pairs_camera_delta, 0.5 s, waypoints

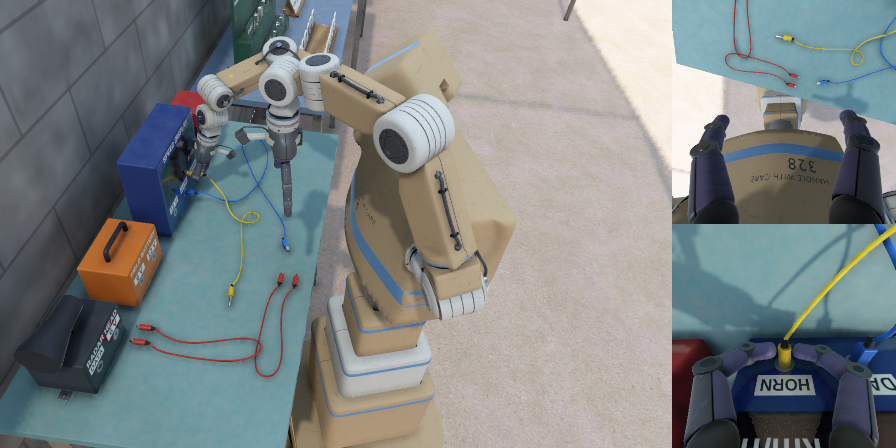R -411 -144 1499, -32 64 70, -16 69 -71, 17, tips 0 -16 129, 0 17 130. L -109 -79 1009, -8 70 71, -21 -71 67, 126, tips 0 75 146, 0 -74 147. Base. Camera 1037, 8 -70 -71

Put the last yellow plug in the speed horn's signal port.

R: position x=+4 y=-7 z=-8 rotation rx=+0.0 ry=+0.0 rz=+0.1 grip=+6 thumb thumb_x=+0 thumb_y=-3 thumb_z=+1 index index_x=+0 index_y=+2 index_z=+1 | L: position x=+0 y=+0 z=+0 rotation rx=+0.0 ry=+0.1 rz=-0.1
